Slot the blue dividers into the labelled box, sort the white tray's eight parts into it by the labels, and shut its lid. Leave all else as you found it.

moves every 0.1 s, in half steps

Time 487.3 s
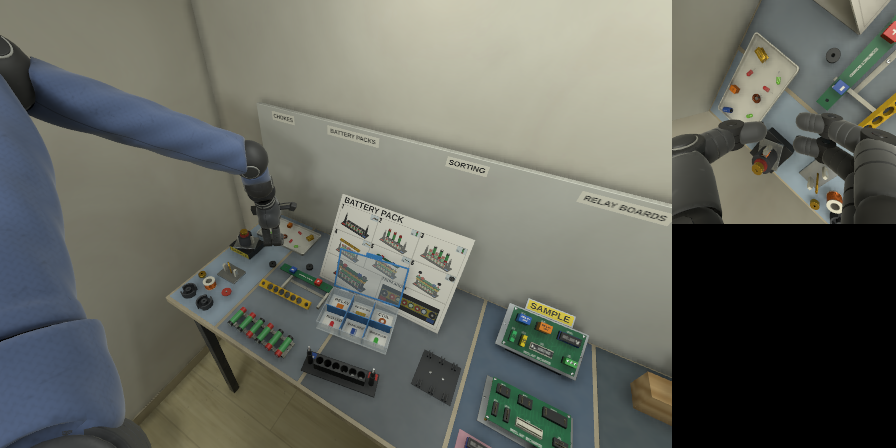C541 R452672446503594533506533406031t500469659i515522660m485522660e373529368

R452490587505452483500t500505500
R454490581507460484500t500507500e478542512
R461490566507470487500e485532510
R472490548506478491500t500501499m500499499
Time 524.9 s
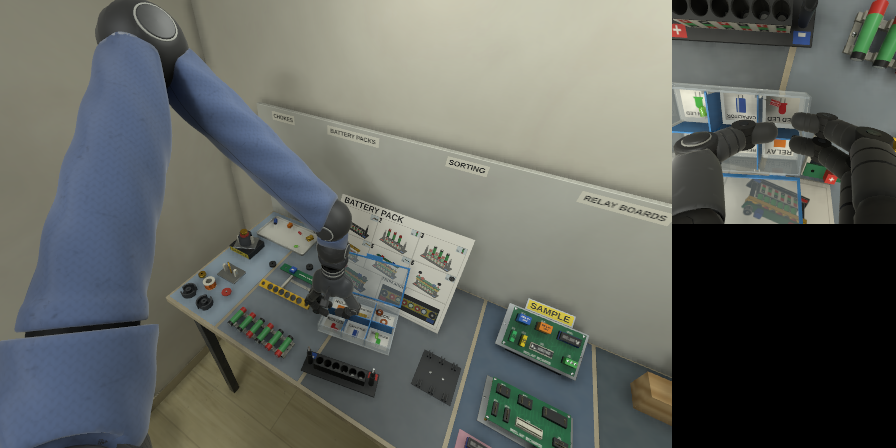C541 R500689381502600501406501533013t500481659i515517660m485517660e427522380

R471414544528488486500
R454436573534484483500
R447470594534480485500
R445490608524478490500e446510495
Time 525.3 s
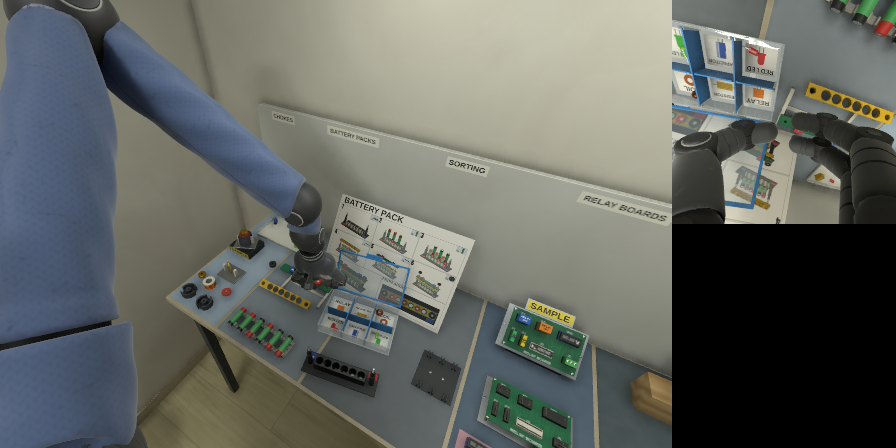C541 R491678395510597523403504523013t500481659i515517660m485517660e411513371

R448496611511478494500e456514499
R449496612506476497500
R452494612506476497500
R457494612504476496500
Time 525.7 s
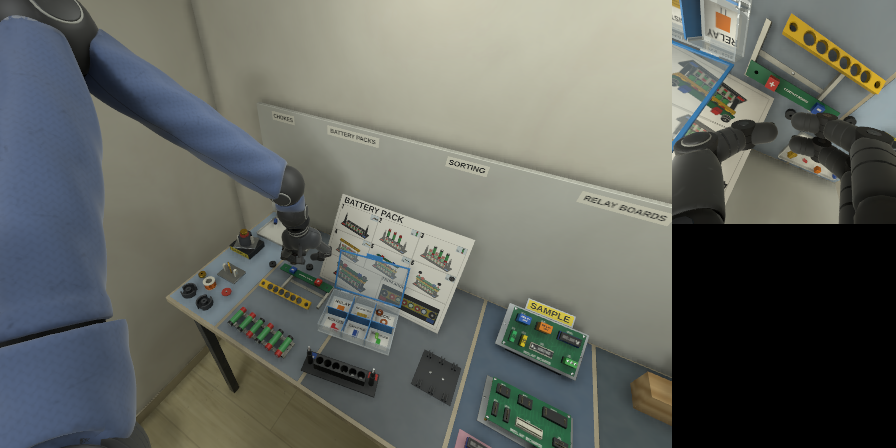C541 R479678424509595530400508504013t500481659i515517660m485517660e401516371

R463494615504476496500e487530519
R467494619506476494500e496532521
R472494621504476496500
R476492622493478493500
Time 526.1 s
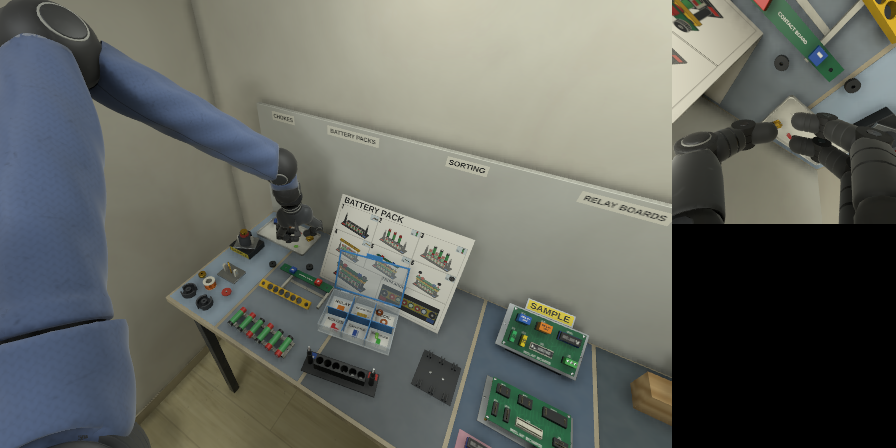C541 R472677450507594532402512487013t500481659i515517660m485517660e398522374

R479494622479482490500
R480494615467486488500
R483494603462488488500
R487492582470492490500
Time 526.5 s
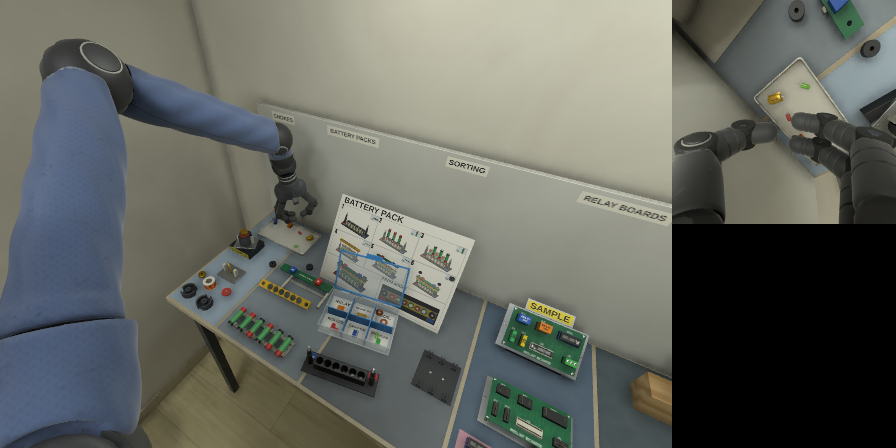C541 R467677472512599511405515474013t500481659i515517660m485517660e399535382

R492492559484494493500
R495492531494496497500
hold
R500494497
